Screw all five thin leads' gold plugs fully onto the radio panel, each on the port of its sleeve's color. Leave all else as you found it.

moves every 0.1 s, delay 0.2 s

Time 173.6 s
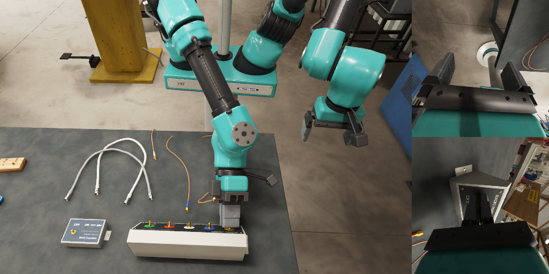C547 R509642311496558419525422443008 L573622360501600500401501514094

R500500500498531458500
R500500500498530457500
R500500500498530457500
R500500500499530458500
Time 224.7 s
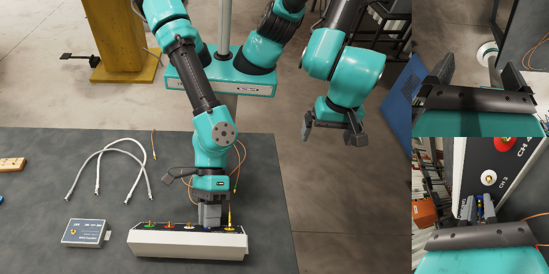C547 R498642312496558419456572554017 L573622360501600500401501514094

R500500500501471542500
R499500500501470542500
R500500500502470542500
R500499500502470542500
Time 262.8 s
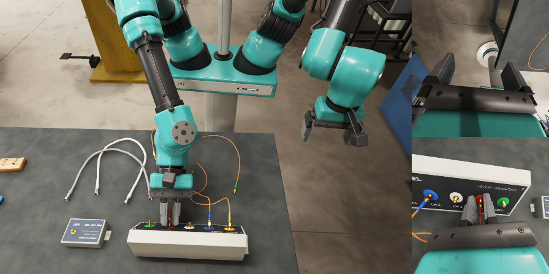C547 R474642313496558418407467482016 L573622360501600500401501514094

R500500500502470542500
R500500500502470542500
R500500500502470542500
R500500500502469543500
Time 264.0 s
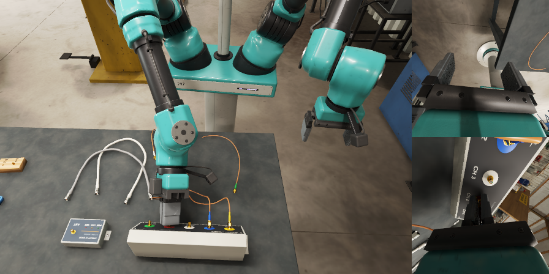C547 R475642313496558418540426446008 L573622360501600500401501514094

R499500500498531457500
R499500500498531457500
R499500500498531457500
R499500500498531457500
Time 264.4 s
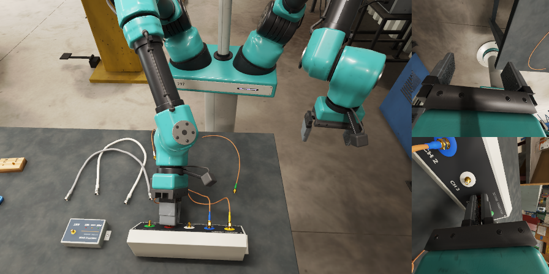C547 R475642313496557418472421446008 L573622360501600500401501514094

R499500500498530458500
R499500500499530457500
R499500500499531457500
R499500500498531458500
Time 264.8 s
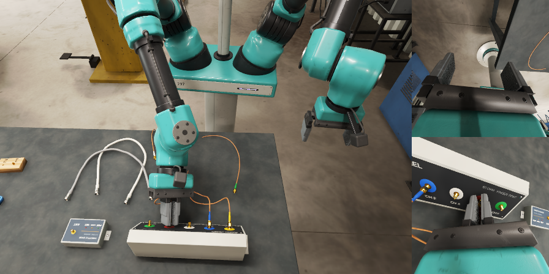C547 R475642313496557418408466481008 L573622360501600500401501514094

R499500500498531457500
R499500500498530457500
R499500500498530458500
R499500500499530458500
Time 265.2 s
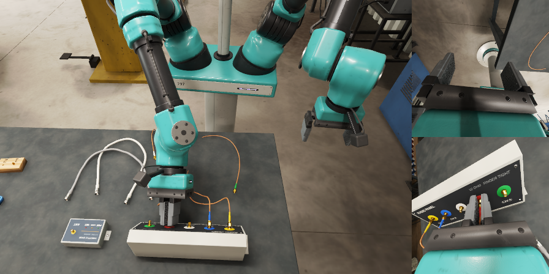C547 R475642313496558418408530525008 L573622360501600500401501514094

R499500500499523469500
R499500501499511486500
hold
hold
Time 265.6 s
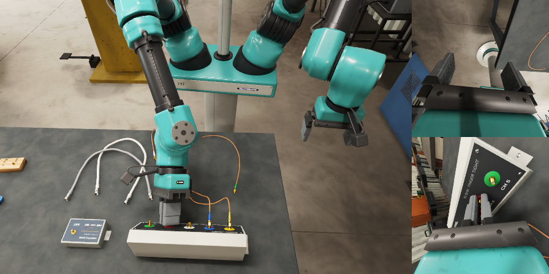C547 R475642313496558418449569551008 L573622360501600500401501514094

hold
R500500500501497504510
R500500501501492510508
R499500501501483524500
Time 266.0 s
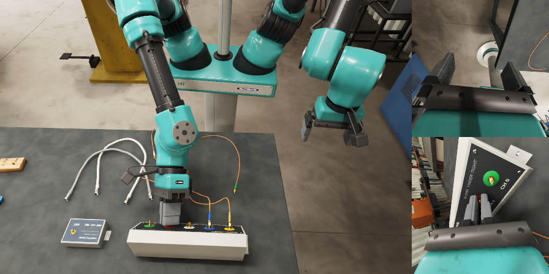C547 R475642313496557418450569551008 L573622360501600500401501514094

R500500500502475536500
R500500499502471541500 L500500500
R500500500502470542500
R500501500502470543500
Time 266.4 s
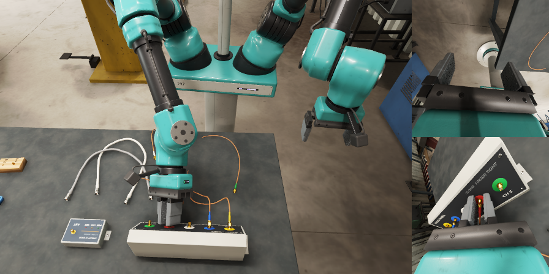C547 R474642313496558419419546537016 L573622360501600500401501514094

R500500500502470543500
R500500500502469542500
R500500500502469542500
R500500500502470542500
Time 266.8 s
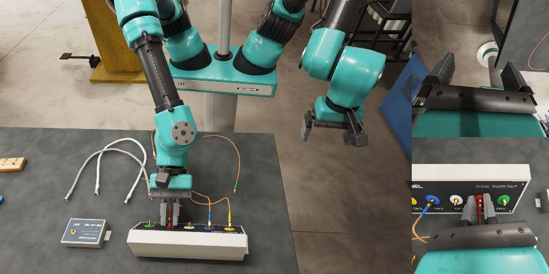C547 R474642313495558419403477489016 L573622360501600500401501514094

R500500500501470543500
R500500500501470543500
R501500500502469543500
R500500500502470543500
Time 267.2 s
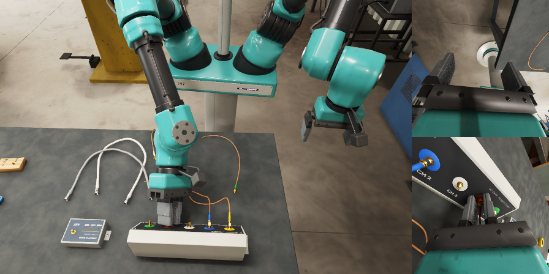C547 R474642313496557418450428452016 L573622360501600500401501514094

R500500500502470542500
R500500500502470542500
R499500500502473539485
R500500500
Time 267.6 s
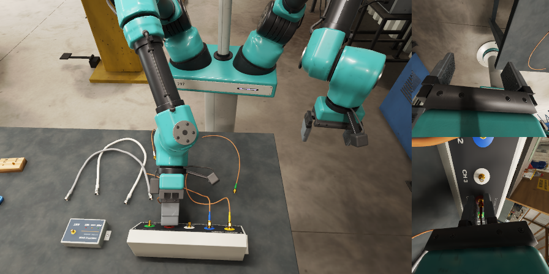C547 R475642313496557418518420443016 L573622360501600500401501514094

R500500500500501499500
R500501500499515478500
R500501500499525464500
R500501500498530458500
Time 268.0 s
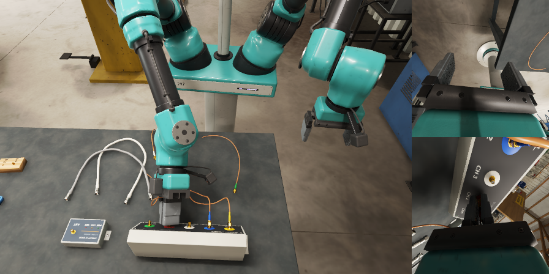C547 R475642313496557418548429448008 L573622360501600500401501514094

R500500500498531456500
R500500500498530457500
R500500500498530458500
R500500500498530458500
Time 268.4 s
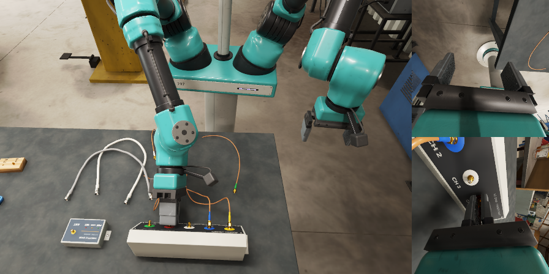C547 R475642313496558418473421445008 L573622360501600500401501514094

R500500500498530457500
R500500500498530457500
R500500500499530457500
R500500500499530457500
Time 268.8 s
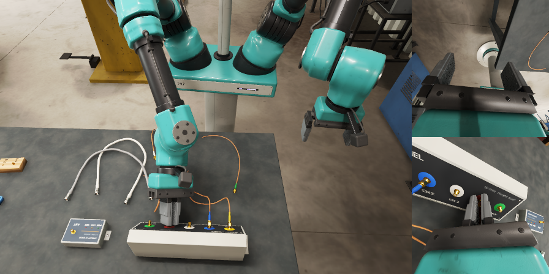C547 R475642313496557418413458475008 L573622360501600500401501514094

R499500500498530458500
R499500500498530458500
R499500500499531458500
R499500500499531457500
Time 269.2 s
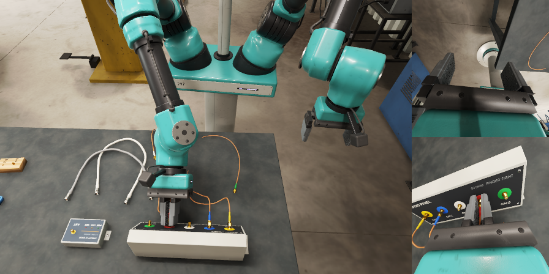C547 R475642313496557418404520519008 L573622360501600500401501514094

R499500500498528461510 L500500500
R499500500499515480508
R499500500500499502500
R500500500501484522500
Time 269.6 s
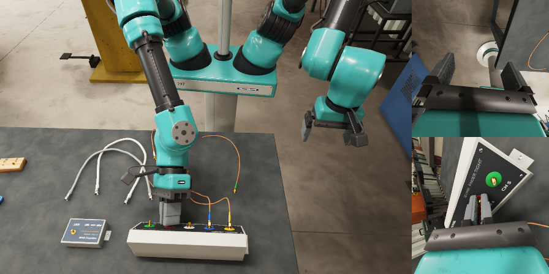C547 R475642313496558418446567550012 L573622360501600500401501514094

R501500501502475536500
R500500500502471541500
R500500500502470542500
R500500500502469543500
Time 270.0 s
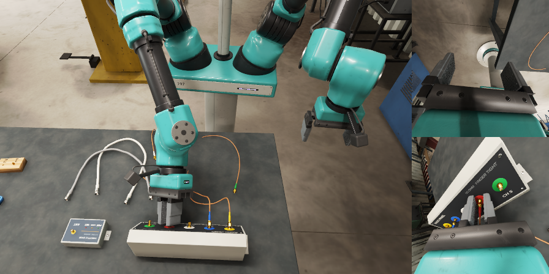C547 R475642313495558418414540533016 L573622360501600500401501514094

R500500500502469543500
R500500500502470542500
R500500500502470542500
R500500500502470542500
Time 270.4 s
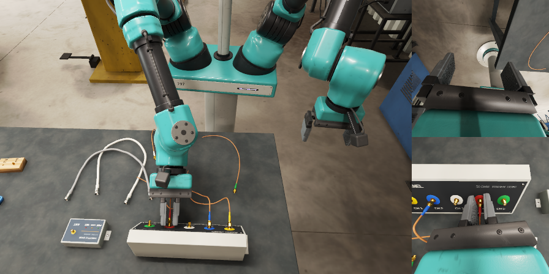C547 R474642313496558418401485494016 L573622360501600500401501514094

R500500500502470543500
R500500500502470543500
R500500500502469542500
R500500500502469542500
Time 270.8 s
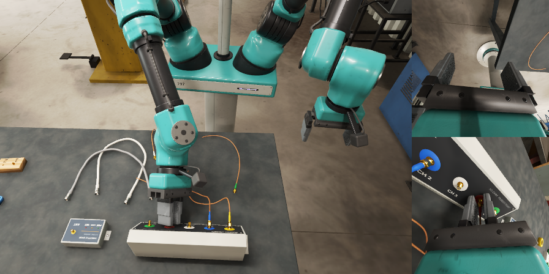C547 R475642313496558418451428452016 L573622360501600500401501514094

R500500500502470543500
R500500500501470543500
R500500500501473538485
R500500500501485520500
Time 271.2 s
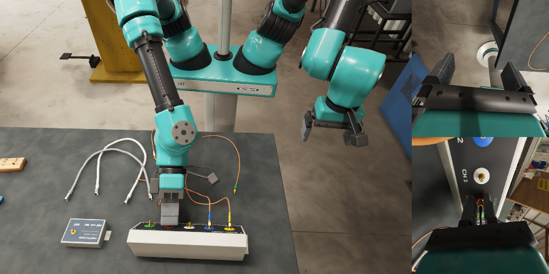C547 R474642313496558418527422444016 L573622360501600500401501514094

R500500500501501499500
R499501500500516478500
R500500500498526464500
R500500500498530458500
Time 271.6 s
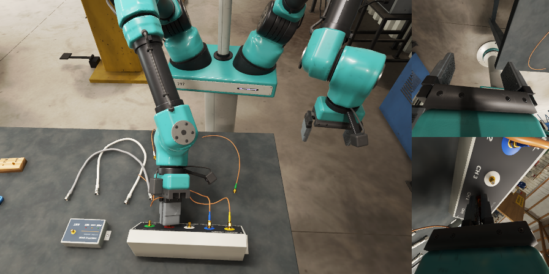C547 R475642313496558418548430448008 L573622360501600500401501514094

R499500500498530457500
R499500500498530458500
R499500500498530458500
R500500500498530458500
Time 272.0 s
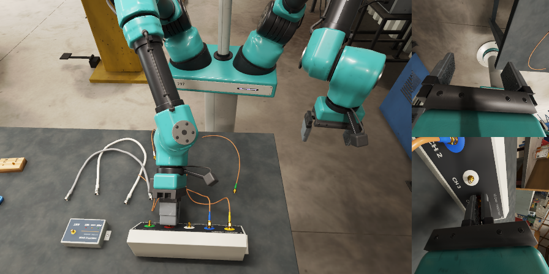C547 R475642313496557418474420445008 L573622360501600500401501514094

R500500500498531457500
R499500500498530458500
R499500500498530458500
R499500500499530458500
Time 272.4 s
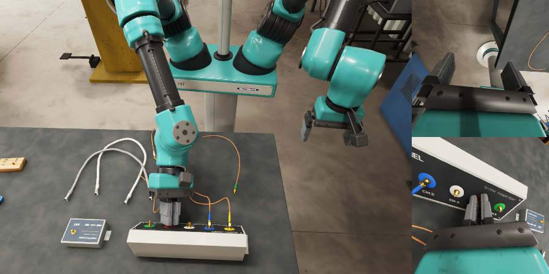C547 R475642313496557418413458475008 L573622360501600500401501514094

R499500500498530457500
R499500500498530457500
R499500500498530458500
R499500500499530458500
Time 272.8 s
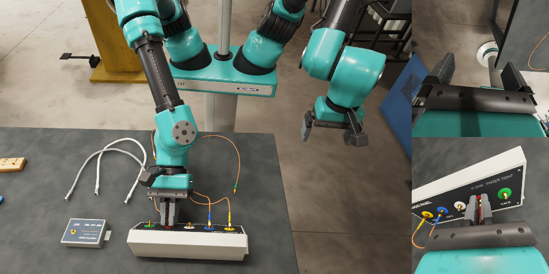C547 R475642313496557418404521519008 L573622360501600500401501514094

R499500500499528461500
R499500500499517476500
R499500500499506492500
R499500500500501499500
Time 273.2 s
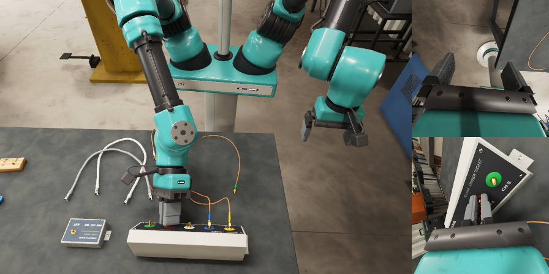C547 R475642313496558419442565549008 L573622360501600500401501514094

hold
hold
R499500500500497504510
R499500500501493510508
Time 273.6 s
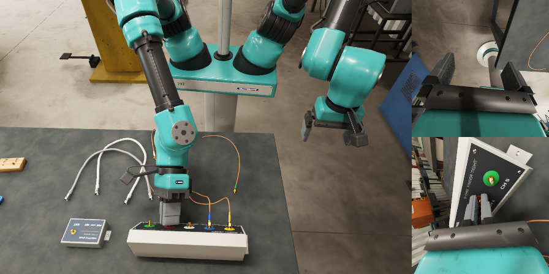C547 R475642313496558418450570552008 L573622360501600500401501514094

R500500500501483524500
R501500500501474536500
R501501501502470542500
R500500500502470543500
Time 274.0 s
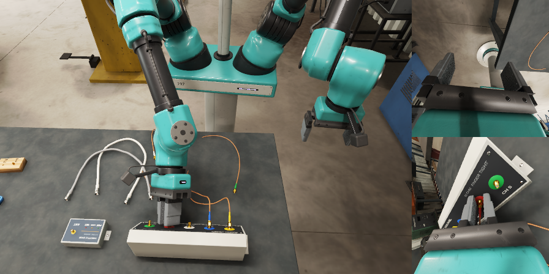C547 R474642313496558418426553541016 L573622360501600500401501514094

R500500500502470543500
R500500500502470542500
R500500500502470542500
R500500500502470542500
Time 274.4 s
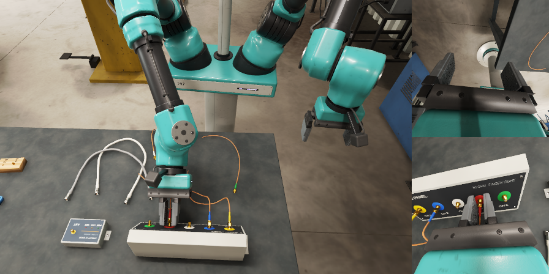C547 R475642313496558418400492500016 L573622360501600500401501514094

R500500500502470542500
R500500500502470543500
R500500500502470543500
R500500500502469542500
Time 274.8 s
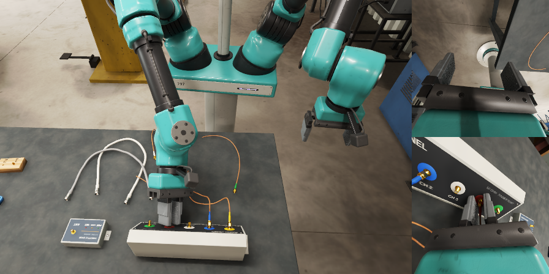C547 R474642313496558418434437459016 L573622360501600500401501514094

R500500500502470542500
R500500500502470542500
R500500500502470542500
R499500500501472539485
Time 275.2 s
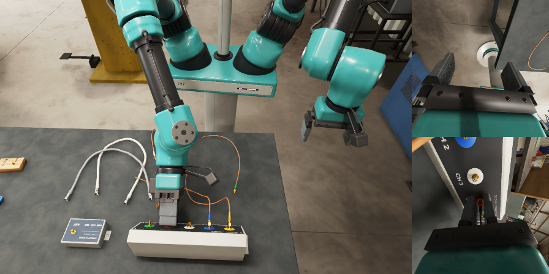C547 R475642313496558418507419442016 L573622360501600500401501514094

R500500500501485521500
R500500500500501499500
R500501500499515478500
R500501500499525464500
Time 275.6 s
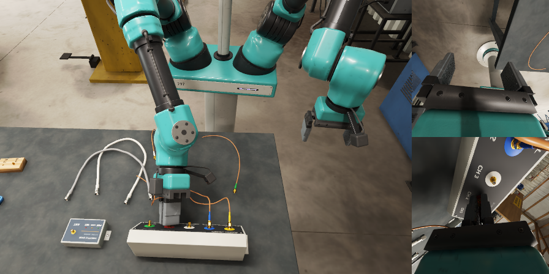C547 R475642313496558418557434451008 L573622360501600500401501514094

R500501500499530458500
R500500500498531457500
R500500500498531457500
R500500500498530458500
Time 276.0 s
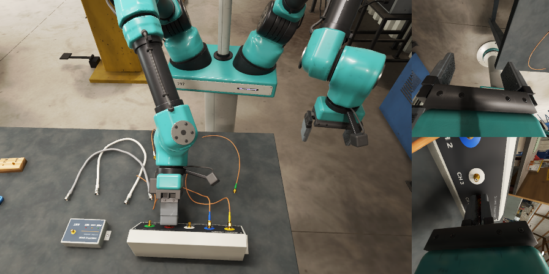C547 R475642313496558418493418443008 L573622360501600500401501514094

R500500500498530457500
R500500500498530457500
R500500500498530458500
R500500500498530458500
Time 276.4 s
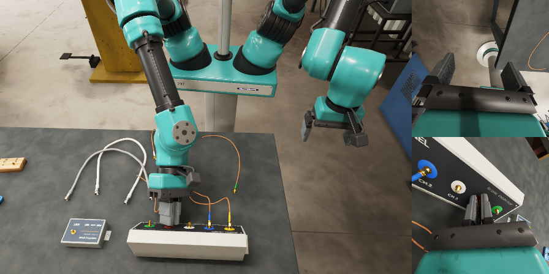C547 R475642313496557418431439461008 L573622360501600500401501514094

R500500500498530458500
R500500500499530457500
R499500500499530457500
R499500500498530457500
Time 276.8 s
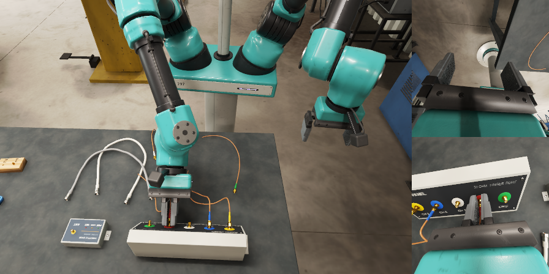C547 R475642313496557418400504508008 L573622360501600500401501514094

R499500500498530458500
R499500500499528461510
R499500500499515479508 L500500500
R500500500500500501500
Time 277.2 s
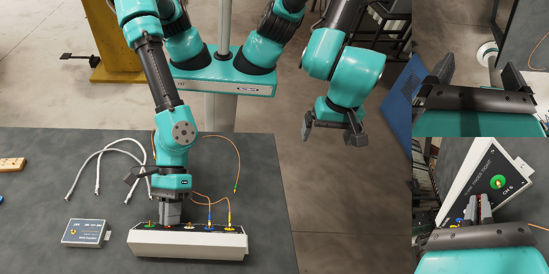C547 R475642313496558418435561546008 L573622360501600500401501514094

R501500500501485522500
R500500500502474536500 L500500500
R500500501502470542500
R500500500502470543500
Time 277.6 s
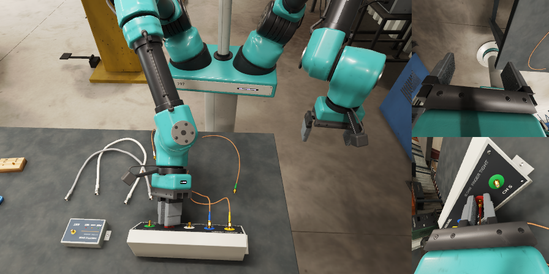C547 R474642313496558418432558545016 L573622360501600500401501514094

R500500500502470543500
R500500500502470542500
R500500500502469542500
R500500500502470542500
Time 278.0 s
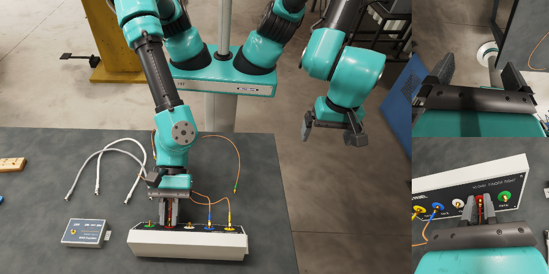C547 R474642313495558418400492500016 L573622360501600500401501514094

R500500500502470543500
R500500500502470542500
R500500500502470542500
R500500500502469542500
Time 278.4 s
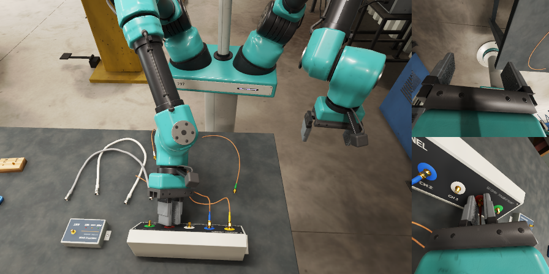C547 R475642313496558418434437459016 L573622360501600500401501514094

R500500500502469542500
R499500500501470543500
R500500500501470543500
R500500500502472539485
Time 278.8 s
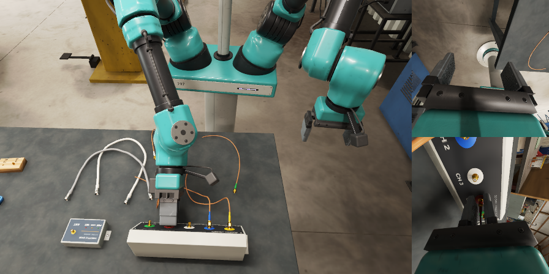C547 R474642313496558418498418442016 L573622360501600500401501514094

hold
R500500500500501499500
R500501500499516478500
R500501500499526464500
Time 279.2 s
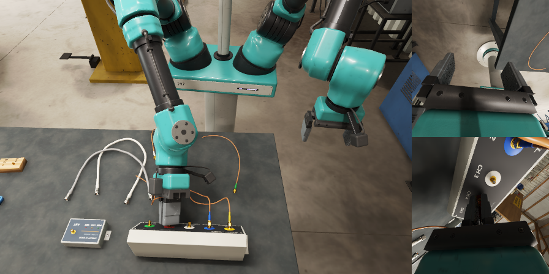C547 R474642313496557418555433451008 L573622360501600500401501514094

R500501500499530458500
R500501500498530457500
R500500500498530458500
R500500500498530458500
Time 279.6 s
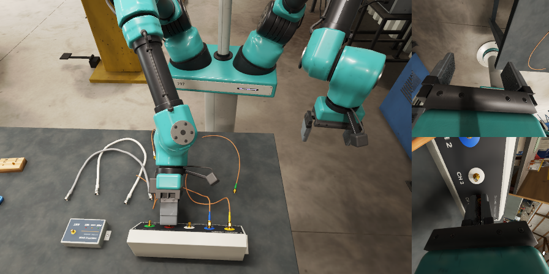C547 R474642313496558418493418443008 L573622360501600500401501514094

R500500500498530457500
R500500500498530458500
R500500500498531458500
R500500500498530457500
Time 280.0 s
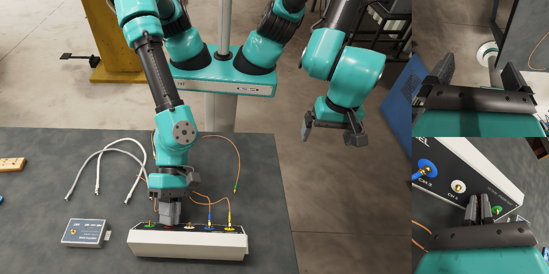C547 R474642313496557418424445465008 L573622360501600500401501514094

R500500500498530457500
R500500500499530458500
R499499500499530458500
R499499500498530457500
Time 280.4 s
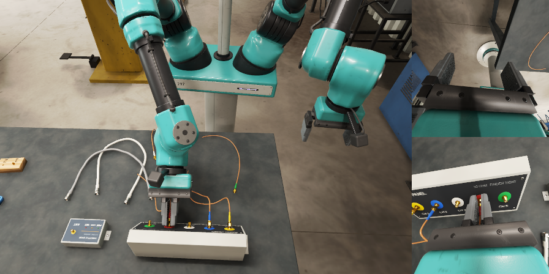C547 R475642313496558418400505508008 L573622360501600500401501514094

R499500500498531457500
R499500500498529461500
R499500500499517476500 L500500500
R499500500500506492500
